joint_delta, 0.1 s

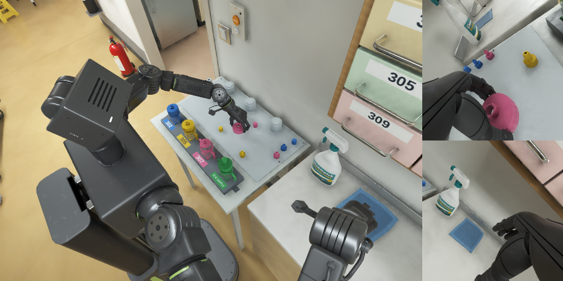R joints -63 76 91 125 87 -82 21, 377 -427 388, 0 0 -100, 100 0 0, 81, tips 13 -10 103, 18 89 104, 3 90 105, -11 90 102, -24 88 86. L joints 68 42 -98 77 109 -36 -51, 546 154 52, 0 0 -100, -35 94 0, 51, tips 13 -5 105, 20 -68 106, 5 -69 105, -8 -34 51, -18 -33 46. Torso joints 840. Base. Camera 101 -452 1009, 26 54 -80, 79 -60 -15

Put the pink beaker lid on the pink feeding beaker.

R499498499502499502500500 L612618432740372519732485t501478498i499512499m500511498r500500498l500500499 T501 B500500500
